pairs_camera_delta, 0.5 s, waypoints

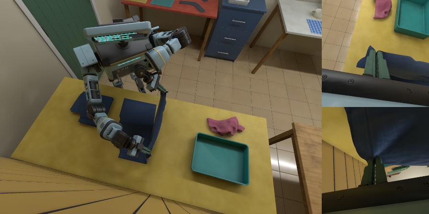R -78 269 915, 66 50 56, 30 -86 41, 4. L 18 -107 991, 67 49 56, -24 86 -46, 3. Base. Camera 1126, 3 -47 -88

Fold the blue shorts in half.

R: position x=-10 y=-9 z=-12 rotation rx=+0.0 ry=-0.3 rz=-0.4 grip=-4 | L: position x=-13 y=-12 z=-15 rotation rx=-0.2 ry=+0.0 rz=+0.3 grip=-3 | base forward=+0 left=+0 turn_left=+0.0
